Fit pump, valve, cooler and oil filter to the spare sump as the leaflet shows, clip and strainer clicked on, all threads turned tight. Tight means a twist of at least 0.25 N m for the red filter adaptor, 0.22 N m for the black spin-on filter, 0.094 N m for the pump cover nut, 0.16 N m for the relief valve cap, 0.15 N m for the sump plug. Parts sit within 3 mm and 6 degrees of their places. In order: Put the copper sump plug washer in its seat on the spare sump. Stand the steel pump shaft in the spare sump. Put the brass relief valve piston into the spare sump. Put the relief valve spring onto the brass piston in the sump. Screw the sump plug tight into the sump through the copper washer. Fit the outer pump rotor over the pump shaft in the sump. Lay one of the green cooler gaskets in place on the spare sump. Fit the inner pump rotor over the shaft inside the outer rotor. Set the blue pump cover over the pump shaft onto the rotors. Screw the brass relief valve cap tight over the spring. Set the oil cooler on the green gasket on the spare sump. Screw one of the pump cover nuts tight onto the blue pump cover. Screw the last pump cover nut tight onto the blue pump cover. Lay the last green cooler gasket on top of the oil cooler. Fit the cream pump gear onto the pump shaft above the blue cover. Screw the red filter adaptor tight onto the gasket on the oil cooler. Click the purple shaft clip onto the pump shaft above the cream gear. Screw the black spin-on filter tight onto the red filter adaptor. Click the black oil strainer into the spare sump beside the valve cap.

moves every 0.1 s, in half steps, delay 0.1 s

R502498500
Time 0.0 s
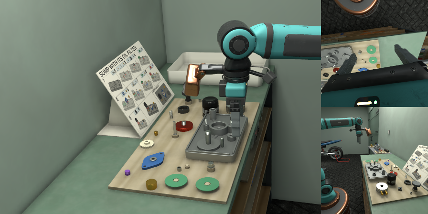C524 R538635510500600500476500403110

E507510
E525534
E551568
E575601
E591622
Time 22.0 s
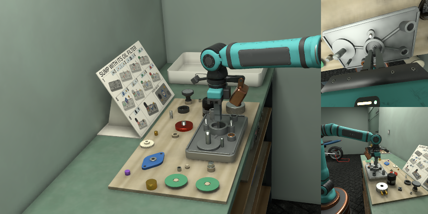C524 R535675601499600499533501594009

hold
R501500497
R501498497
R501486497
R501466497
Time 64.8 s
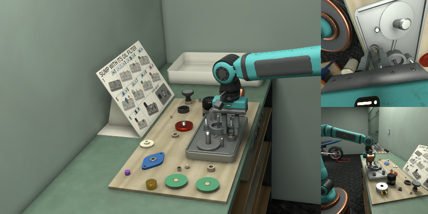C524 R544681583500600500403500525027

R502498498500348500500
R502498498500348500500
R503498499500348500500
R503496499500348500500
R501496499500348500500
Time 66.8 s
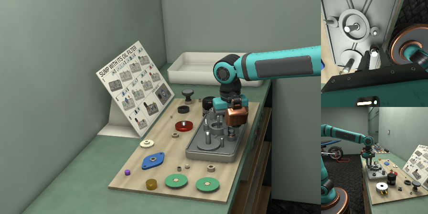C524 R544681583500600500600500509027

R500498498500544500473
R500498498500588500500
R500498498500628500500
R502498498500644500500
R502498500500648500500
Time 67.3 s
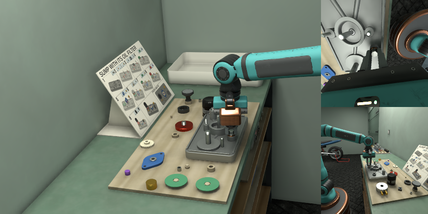C524 R544681583500600500597500476018

R502498499500650500500
R502498499500652500500
R501498499500652500500
R501498498500652500500
R501498498500650500500
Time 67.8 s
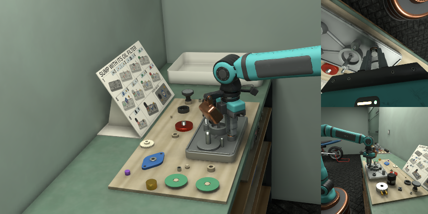C524 R544681583500600500533500405018

R500498498500650500500
R500498500500652500500
R500498500500652500500
R500498500500652500500
R502498499500652500500
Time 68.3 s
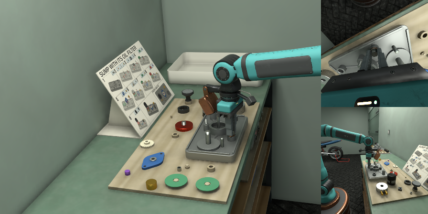C524 R544681583500600500438500422018

R501498498500652500500
R501498498500652500500
R500498500500650500500
R500498500500650500500
R502498500500646500500
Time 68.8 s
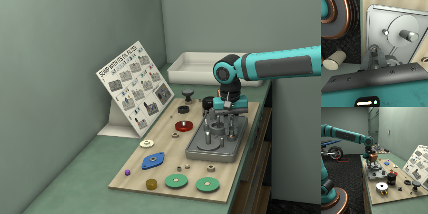C524 R544681583500600500401500511018

R502498499500622500500
R502498499500594500500
R502498499500568500500
R501498499500556500500
R501498498500552500500
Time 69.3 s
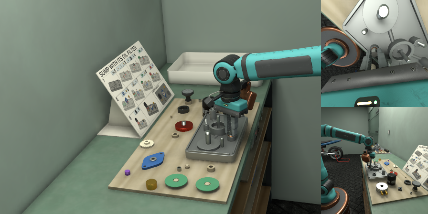C524 R544681583500600500437500577018

R501498498500556500500
R501498498500580500500
R501498498500608500500
R501498498500632500500
R502498500500638500500
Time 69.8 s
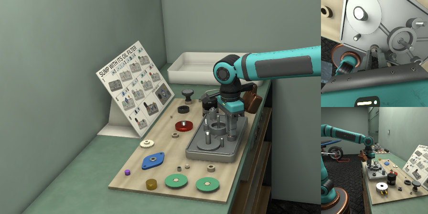C524 R544681583500600500477500597018

R502498500500604500500
R502498500500562500500
hold
hold
hold
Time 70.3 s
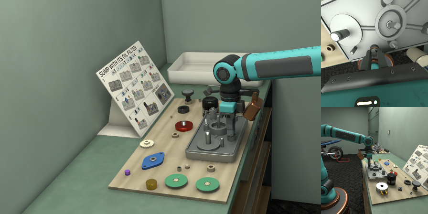C524 R544681583500600500538500592018

hold
R502498499500456500510
R502498499500412500509
R502498499500372500500
R501498498500356500500
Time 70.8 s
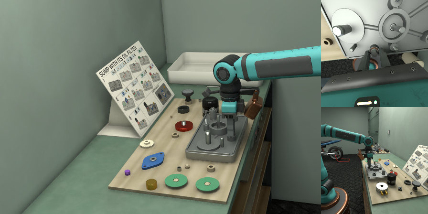C524 R544681583500600500517500599027

R502496498500350500500
R500496498500350500500
R501498498502348501500
R501498498502348501500
R501498498502348501500
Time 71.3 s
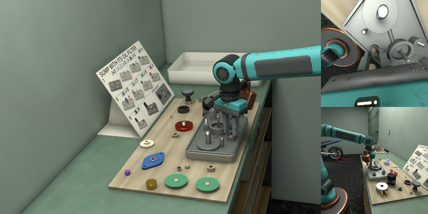C524 R544681583500600500427500568027

R502498499500348500500
R502498499500350500500
R502498500500350500500
R502498498500350500500
R502498498500348500500
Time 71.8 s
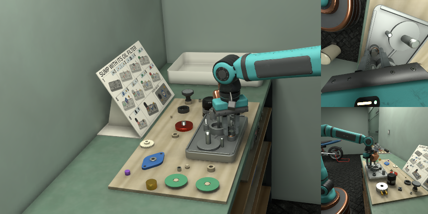C524 R544681583500600500403500475027

R503498499499348502500
R501498498499348502500
R501496499499348501500
R502496499501348502500
R502498499501348502500
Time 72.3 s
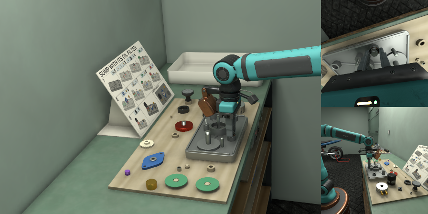C524 R544681583500600500461500408027

R502498500500348500500
R502498498500348500500
R502498498500350500500
R501498498500350500500
R501498498500350500500
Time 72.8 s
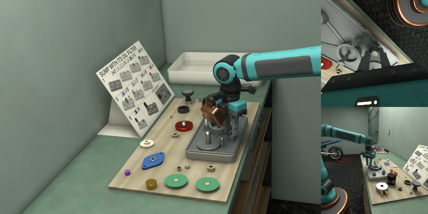C524 R544681583500600500565500424027

R501498499500348500500
R502498499500356500500
R502498499500392500500
hold
hold
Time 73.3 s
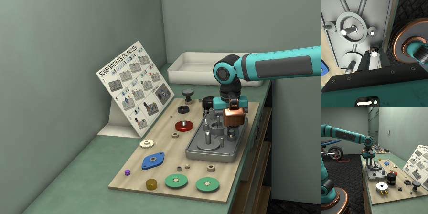C524 R544681583500600500600500504027

hold
hold
hold
R502496498500544500473
R502498498500590500500
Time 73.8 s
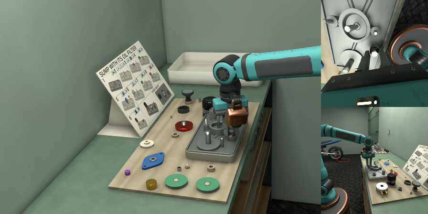C524 R544681583500600500599500510027

R502498498500630500500
R502498498500646500500
R502498500500652500500
R502498499500654500500
R502498499500654500500
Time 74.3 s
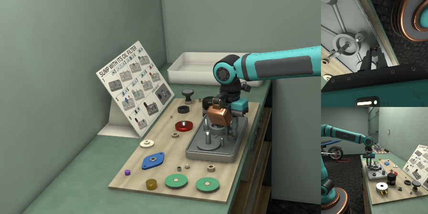C524 R544681583500600500574500433018

R501498499500654500500
R501498498500654500500
R501498498500654500500
R500498498500654500500
R500498500500654500500
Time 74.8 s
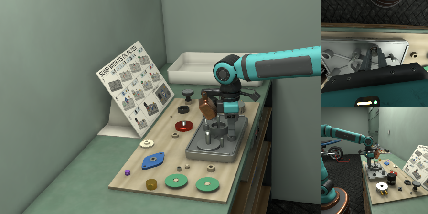C524 R544681583500600500481500402018

R502498499500654500500
R502498499500654500500
R502498499500654500500
R501498498500648500500
R501498498500622500500
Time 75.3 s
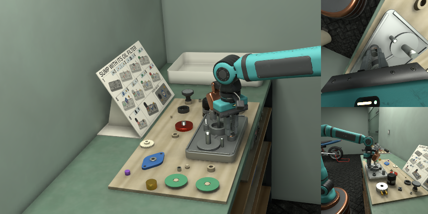C524 R544681583500600500406500465018

R501498498500590500500
R500498500500564500500
R500498500500552500500
R502498500500548500500
R502498500500546500500
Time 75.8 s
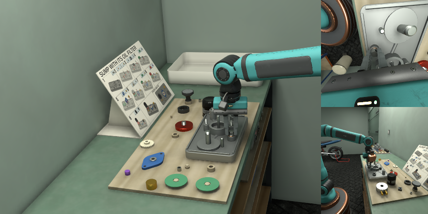C524 R544681583500600500402500521018

R502498500500546500500
R502498499500546500500
R502498499500546500500
R502498499500546500500
R502498499500544500500
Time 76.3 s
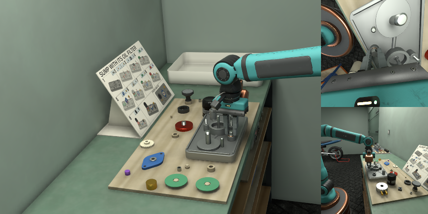C524 R544681583500600500413500550018

R502498499500544500500
R502498499500544500500
R502498499500546500500
R501498499500546500500
R501498499500546500500
